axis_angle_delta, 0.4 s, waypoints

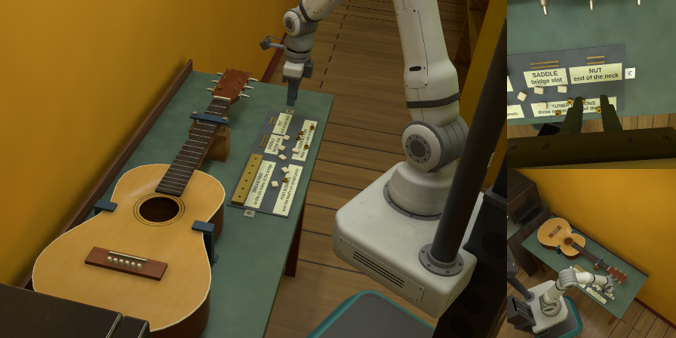R 504 -72 94, 0 0 -100, 46 -89 0, 24. Base. Camera -342 1083 940, 51 -61 -61, -74 -67 5

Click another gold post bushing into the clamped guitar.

position: -5.0 -3.8 -6.1; rotation: -0.80 0.60 -0.07 0.3
base: 0.0 0.0 0.0
